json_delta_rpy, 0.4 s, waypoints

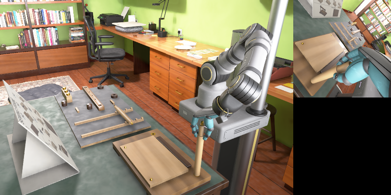R 359 271 191, 0 0 -100, 21 -98 0, 14, tips 13 26 104, 20 54 105, 5 51 104. Base. Camera 823 752 620, -44 -80 -42, -88 48 0

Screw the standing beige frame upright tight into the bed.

{"arm": {"position": {"x": 0.1, "y": 0.2, "z": -1.4}, "rotation": {"roll": -0.1, "pitch": 0.0, "yaw": 11.9}, "thumb": {"thumb_x": -0.1, "thumb_y": -1.1, "thumb_z": 0.0}, "index": {"index_x": 0.0, "index_y": 1.2, "index_z": 0.1}, "middle": {"middle_x": 0.0, "middle_y": 1.1, "middle_z": 0.0}}, "base": {"forward": 0.1, "left": 0.2, "turn_left": 0.0}}
